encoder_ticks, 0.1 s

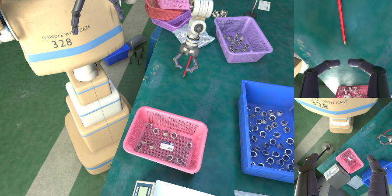R joints 151 -19 -125 47 57 108 -158, 279 51 467, 0 0 -100, 0 100 0, 126, tips 0 -74 146, 0 74 147. L joints 48 89 -55 121 -70 3 -25, 276 426 65, 10 -23 -97, 84 55 -4, 17, tips 0 19 129, 0 -14 129. Torso joints 438. Camera 830 -100 837, -52 29 -81, 50 87 0
3770,1832,621,2585,2701,3274,245,126,0,-74,146,0,74,147,2590,3062,1425,3427,1249,2081,1761,17,0,19,129,0,-14,129,438

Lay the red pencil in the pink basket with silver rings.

3770,1832,622,2585,2701,3275,246,126,0,-74,146,0,74,147,2587,2980,1417,3412,1132,1959,1851,22,0,20,130,0,-18,130,438
